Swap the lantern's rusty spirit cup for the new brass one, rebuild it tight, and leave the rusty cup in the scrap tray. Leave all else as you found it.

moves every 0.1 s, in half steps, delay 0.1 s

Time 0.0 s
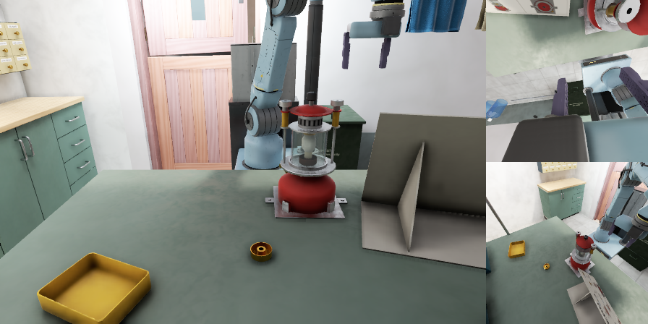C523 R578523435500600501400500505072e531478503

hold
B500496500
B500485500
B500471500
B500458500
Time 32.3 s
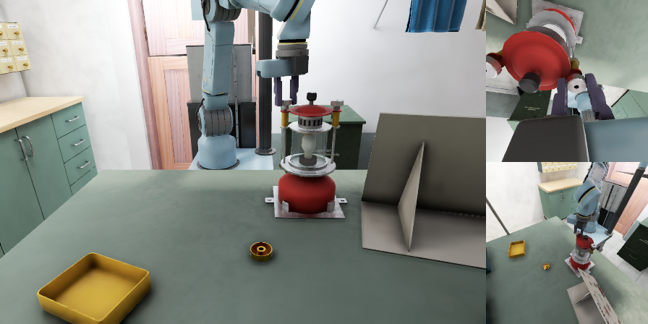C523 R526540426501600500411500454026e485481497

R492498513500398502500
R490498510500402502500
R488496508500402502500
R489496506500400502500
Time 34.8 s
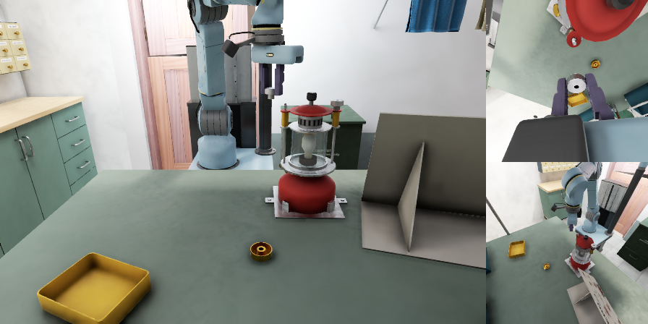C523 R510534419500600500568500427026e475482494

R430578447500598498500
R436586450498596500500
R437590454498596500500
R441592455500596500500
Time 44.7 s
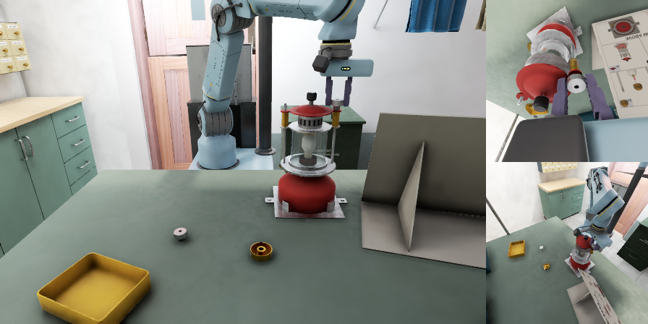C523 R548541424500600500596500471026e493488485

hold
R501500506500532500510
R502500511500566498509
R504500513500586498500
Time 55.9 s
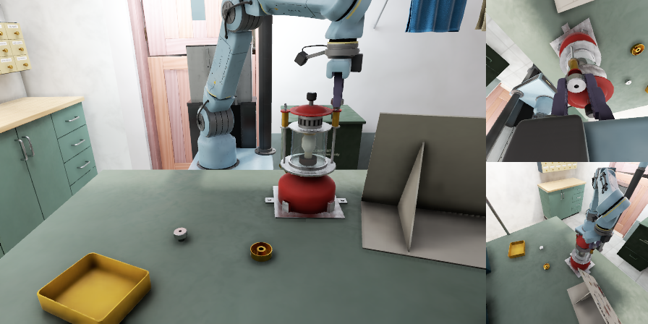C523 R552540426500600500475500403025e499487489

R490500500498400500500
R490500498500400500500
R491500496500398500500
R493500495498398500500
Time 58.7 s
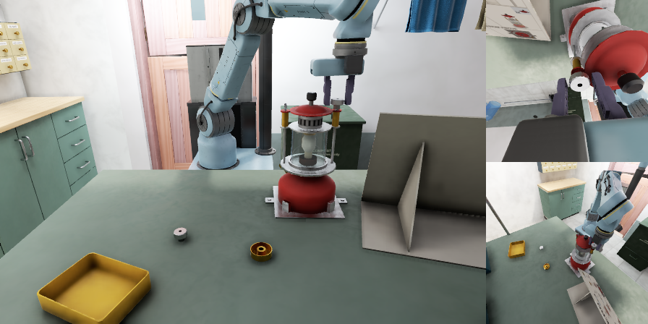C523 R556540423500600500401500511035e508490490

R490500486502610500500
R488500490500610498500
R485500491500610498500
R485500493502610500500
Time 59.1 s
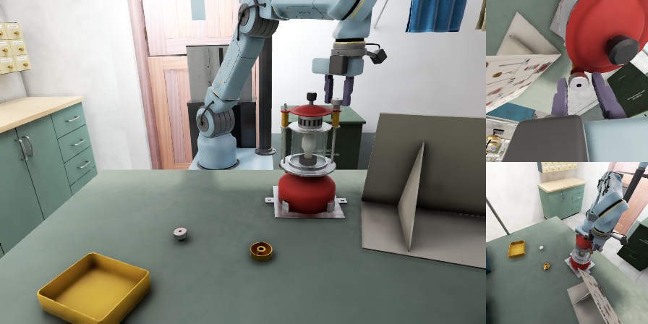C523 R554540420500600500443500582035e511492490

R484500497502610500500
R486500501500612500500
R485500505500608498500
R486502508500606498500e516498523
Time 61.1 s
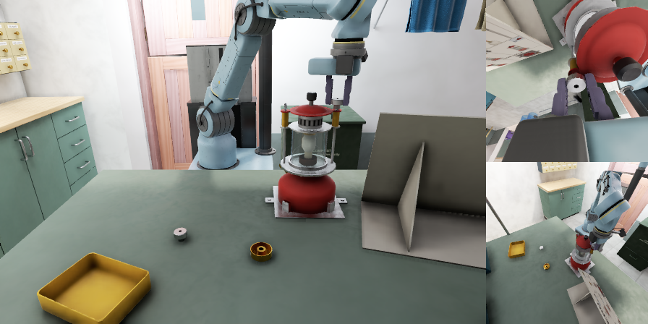C523 R554540422500600500404500530025e508490490

R500500514498394500500
R498500514498394500500
R496500513500396500500
R494500511500396502500
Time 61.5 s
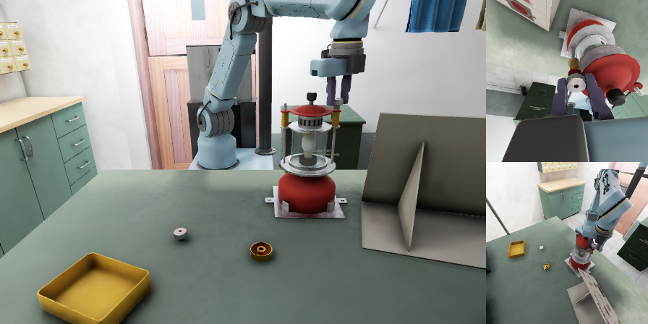C523 R554540424500600500413500450025e504489490

R492500511498396502500
R490500508498396502500
R489500506500398502500
R489500504500400502500
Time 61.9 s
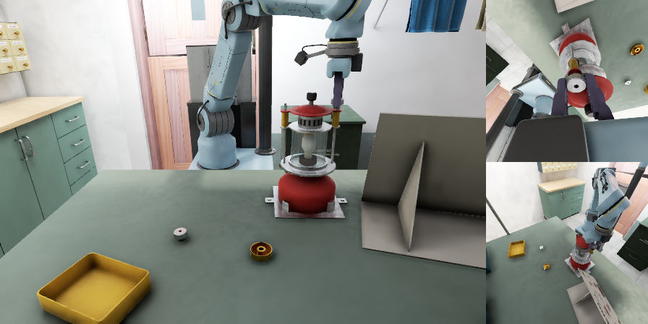C523 R552540426500600500475500403025e499488489

R490500500498400500500
R490500498498398500500
R491500496498396502500
R493500495498398502500
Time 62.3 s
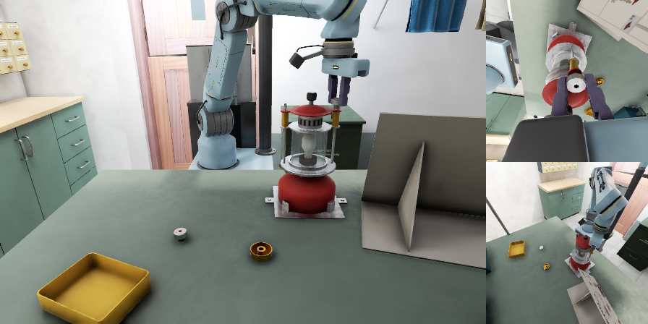C523 R550540426500600500549500413025e495487488

R495500495500408500500
R497500495500420500500
R498500498500450500500
R500500500500480500500
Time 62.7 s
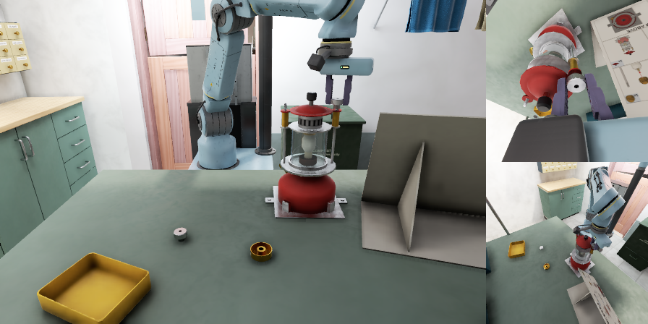C523 R548540424500600500594500465025e493488485

hold
hold
R501500506500534500510
R500500510500566500509
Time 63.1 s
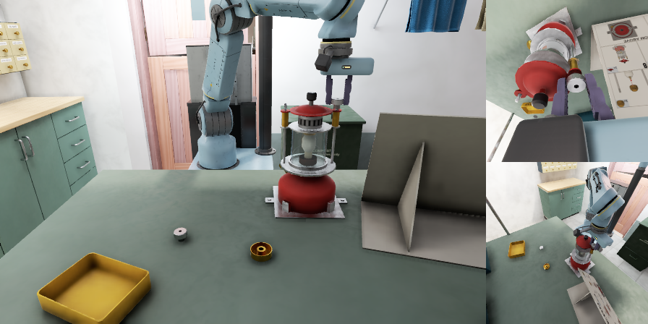C523 R548540424500600500596500474025e492488484

R504500513500584500500
R506500513500594500500
R508500512500598498500
R511500508500600498500
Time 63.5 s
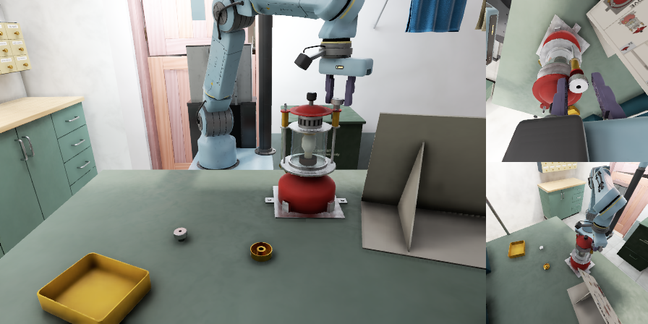C523 R549540426500600500565500424034e494487488

R512500502500602500500
R514500500500600500500
R514500499502600498500
R515500495502604498500
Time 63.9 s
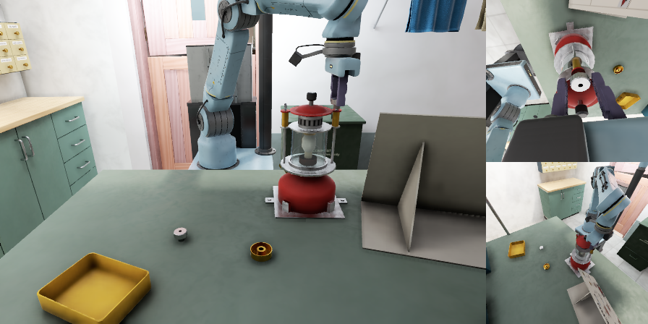C523 R552540427500600500494500400034e498487490

R516500493500606500500
R512500492500606500500
R510500488500608498500e528508503
R507500485502606498500
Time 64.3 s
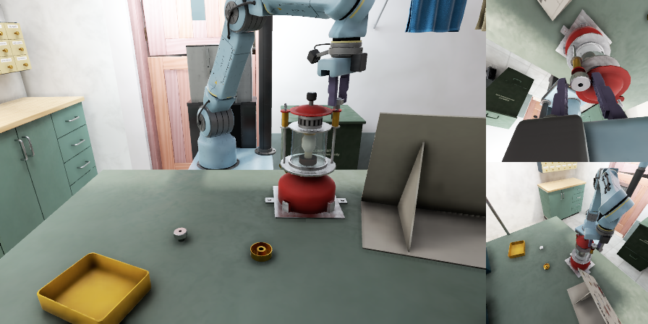C523 R555540426500600500424500435034e502488490

R505500485502608500500
R499500484502610500500
R497500483500610500500
R495502485500612498500
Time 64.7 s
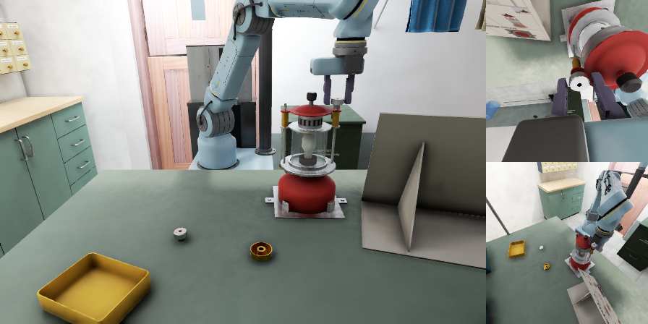C523 R556540423500600500401500511034e508490490

R492502486500612498500
R488500490502612498500
R487500492502610500500
R485500493502612500500
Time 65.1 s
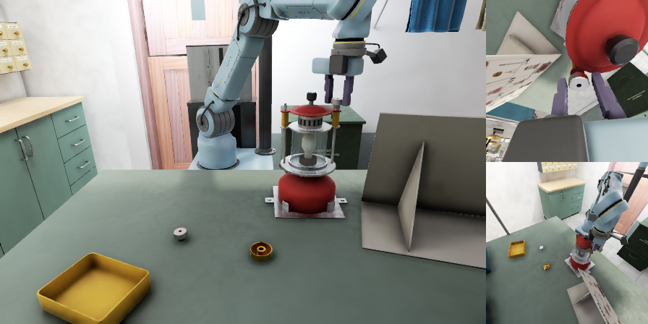C523 R554540420500600500442500582034e511492490

R484500497500612498500
R482500501500610498500
R485500505502610500500
R488502508502606500500
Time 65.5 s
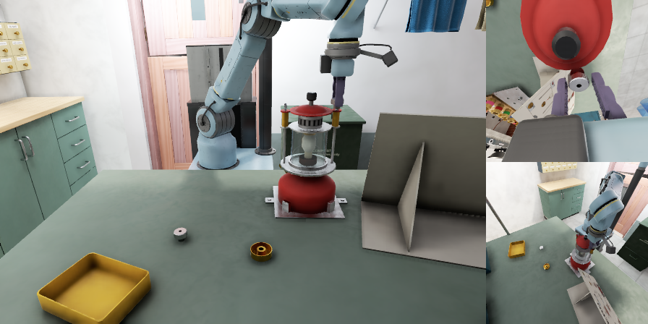C523 R550540419501600500523500597034e513491493

R492500509500594500500
R494498509500576500483
R501500504500518500500
R506502499500456500500
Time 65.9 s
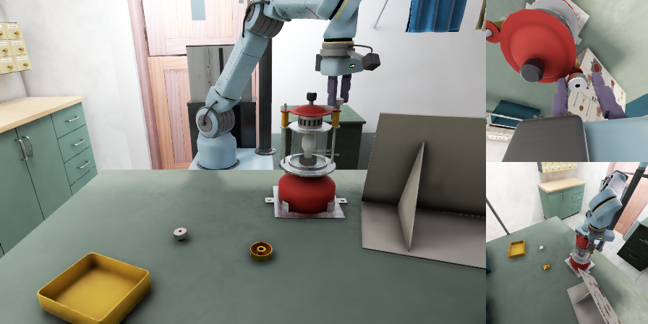C523 R549540421500600500581500559034e516491496

R507500495498416500500
R511500494498398500500
R513500496500392500500
R513500498500392502500
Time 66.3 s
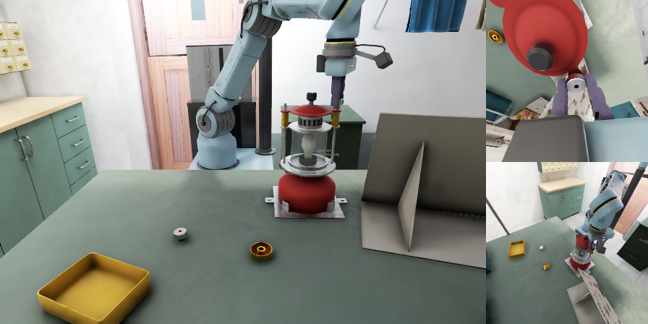C523 R550540420500600500540500592025e514491494

R514500502498392502500
R513500504498392500500
R513500506498392500500
R510500510498390500500
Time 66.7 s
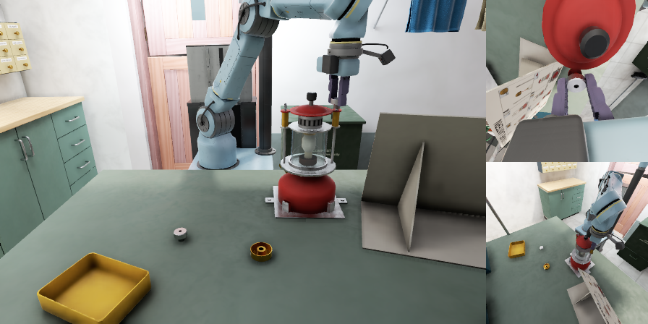C523 R553540420500600500459500591025e511491491

R510500512498390500500
R508498514498388500500
R506498513498392500500
R501498514498392500500
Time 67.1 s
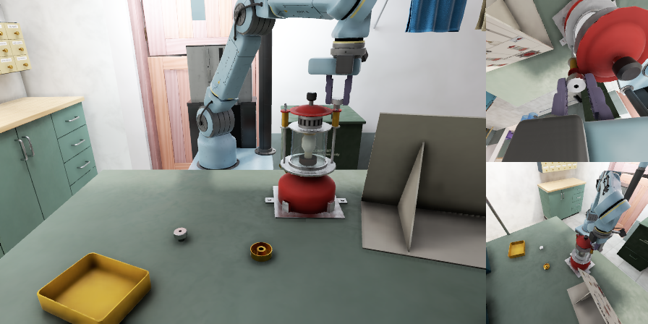C523 R554540422500600500405500530025e508490490

R500498514498394500500
R498498514498396500500
R496496513498396500500
R494496511500396500500
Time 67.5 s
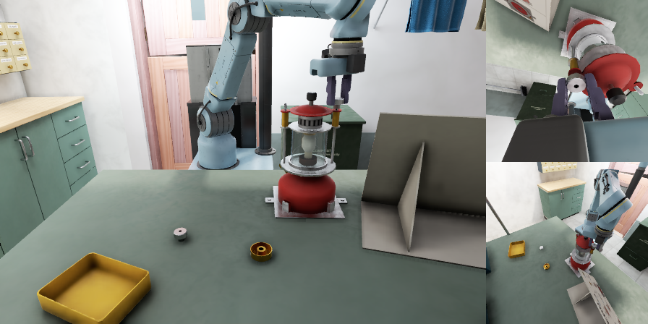C523 R554540424500600500413500451025e503489489

R492496511498398502500
R490496508498400502500
R489496506500400502500
R489494504498398502500
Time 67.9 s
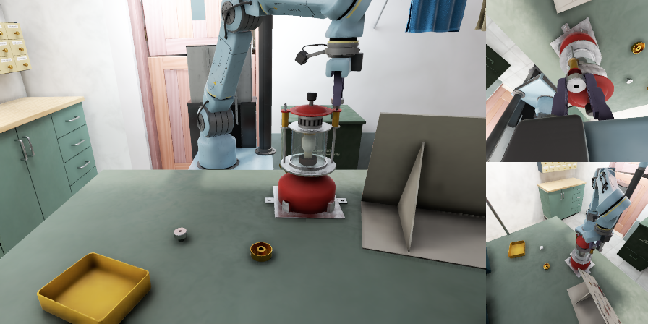C523 R552540426500600500472500404025e499488489

R490496500498398500500
R490498498500398500500
R491500496500398502500e491500494
R493500495500400502500
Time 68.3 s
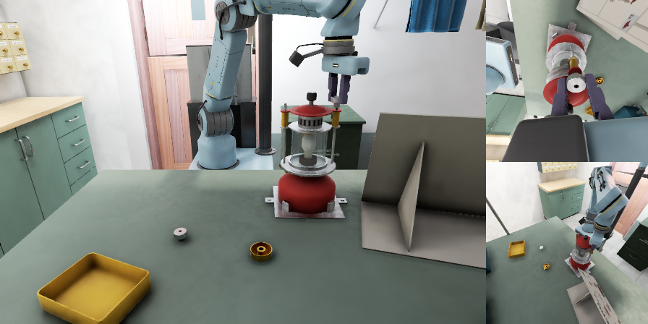C523 R550539426500600500548500412025e495487488

R495498493500406500500
R497498493500416500500
R499500496500446500500
hold
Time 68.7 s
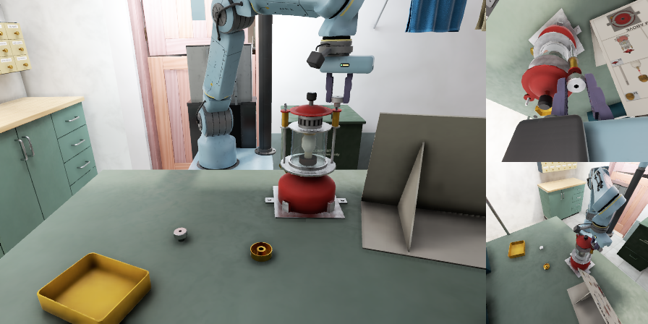C523 R548539424500600499593500464025e493488486

R500500500
hold
R500500500500500500500
R500492502
R500480502
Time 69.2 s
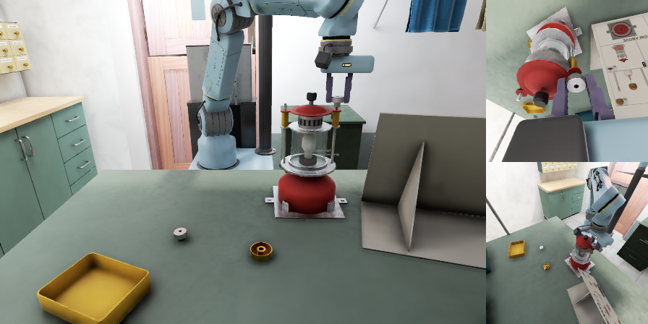C523 R548539424500600500596500473025e493488485

R500466502
R502456502
R503462507
R509474516
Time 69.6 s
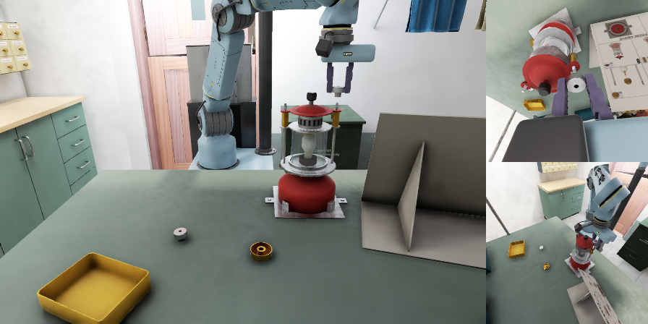C523 R548532424500600500596500473025e493488486

R520482536
R531488556
R533500565500510500500
R532516561502524500500
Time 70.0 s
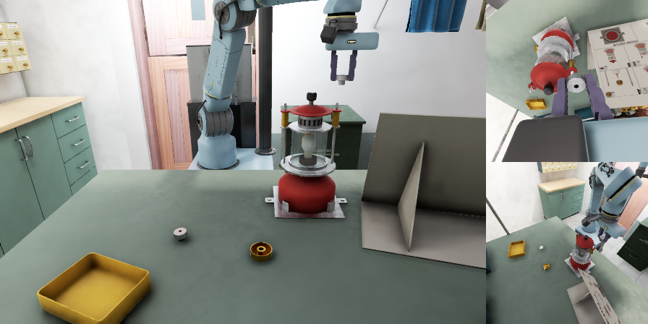C523 R553528432500600500596500473025e494486490

R528534550502548498500e512488537
R523552541500572498500e524488547
R517560531500584500500e530490548
R512560523500586500500e533494542
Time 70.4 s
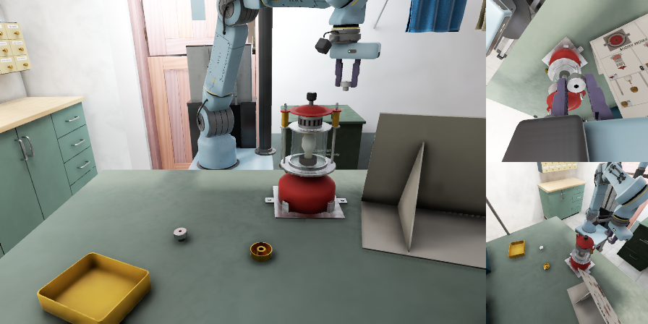C523 R559535443500600500581500441025e497483498

R509560518500586498500e527498531
R509560516500586498500
R506562511500588500500
R506562511500588500500
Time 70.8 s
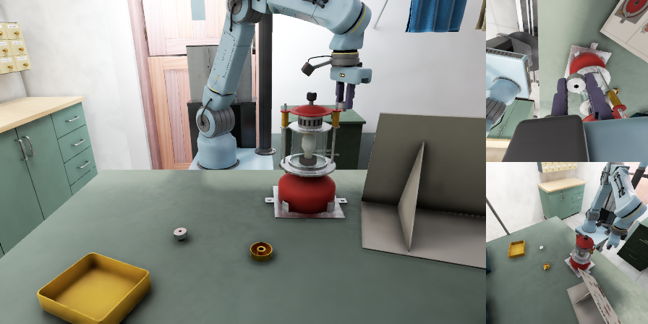C523 R561549448501600500529500404025e503483505

R506562511500588500500
R506562511502590500500
R508564512502592500500
R508566512500594500500
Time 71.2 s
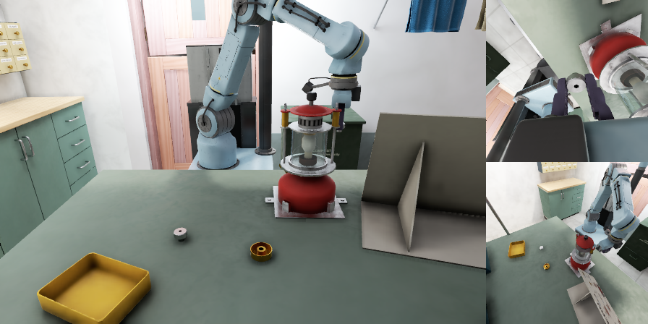C523 R563563451500600500462500408025e508484506

R508568512500596500500e539514511
R506570511500598498500e545516512
R508572512500602500500
R506572511502600500500
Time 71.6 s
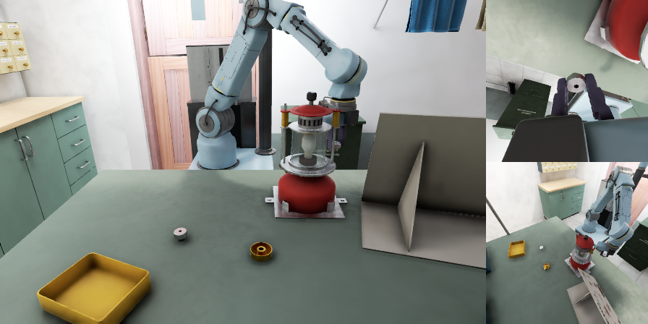C523 R564578453500600500410500456025e516487507

R506572511502586500500
R504566509500566500500
R503552505500538500500
R500536500
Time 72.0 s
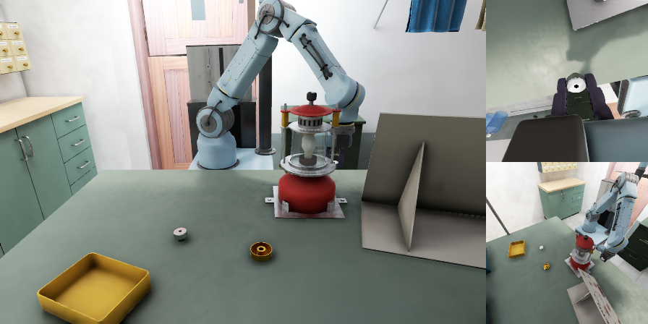C523 R566594456500600500402500520025e526493508

R498524498
R500516500500500500500
hold
hold
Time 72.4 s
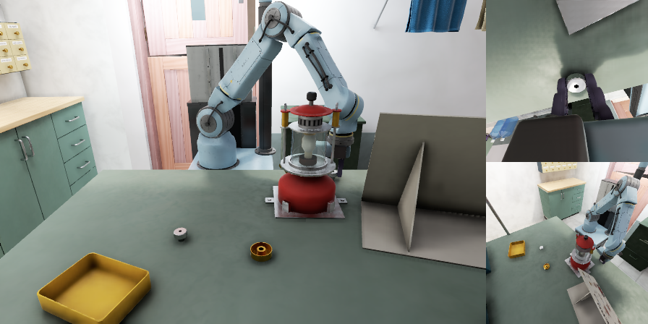C523 R565600456500600500403500526025e529495507

R500504502500500498510
hold
hold
hold
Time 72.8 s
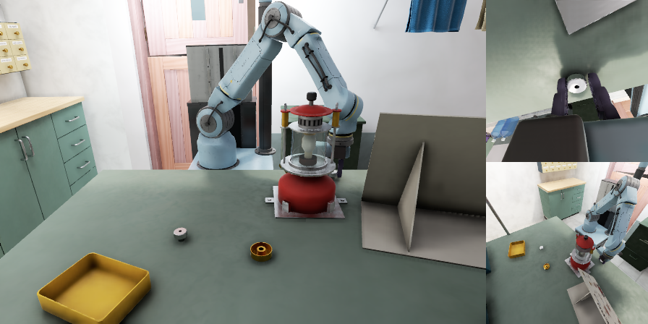C523 R565600456500600500403500526035e529495507

R502494498
R506484499
R506464499
R502440498
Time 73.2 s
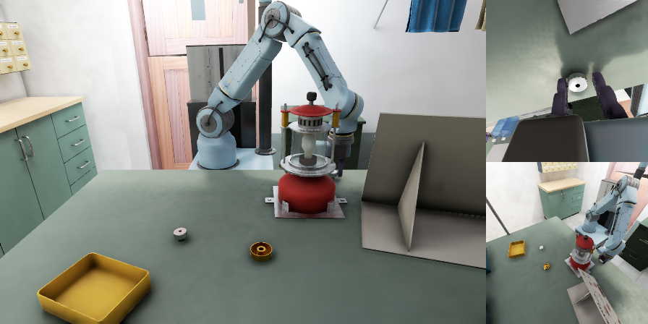C523 R566599456501600500403501526035e529495507

R492416490500498500500
R483402481500494502500
R478396474500492500494
R475394469500492500500
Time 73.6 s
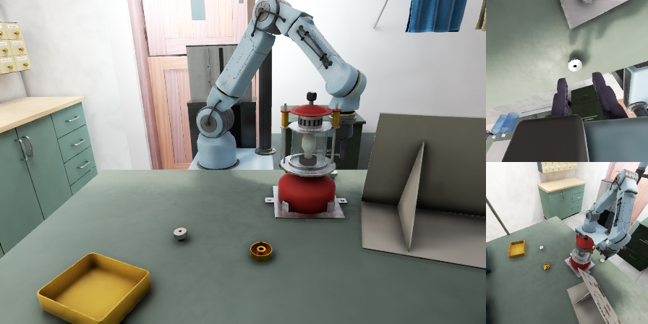C523 R565582453500600500403500524035e521489510

R473392469500492500500e464482506
R475394469500492500500
R477394471500492500500
R473394467500492500500
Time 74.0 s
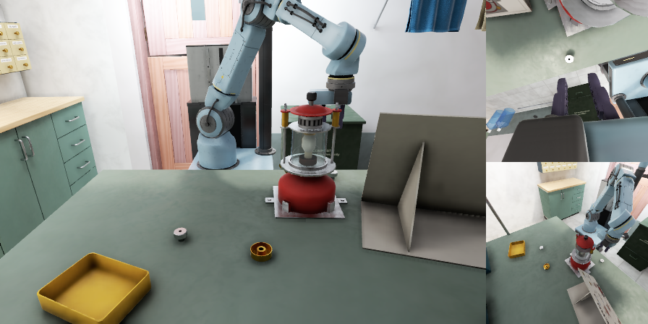C523 R560558447501600500402501518029e512484511

R473400467500490500500
R470404462500490502500
R465414455500492502500
R464440453500492500500
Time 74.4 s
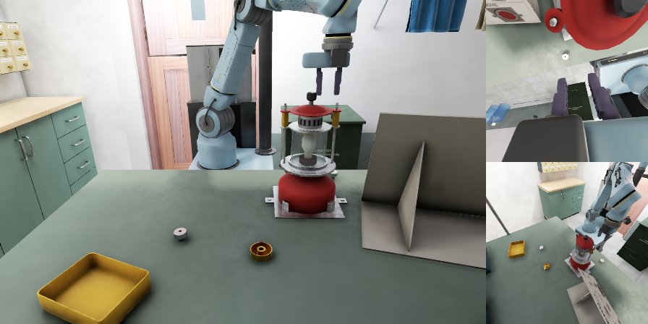C523 R553535439500600500401500511029e508483508

R460468448500494500500
R459496448500494500500
R464510453
R475512467500496500500
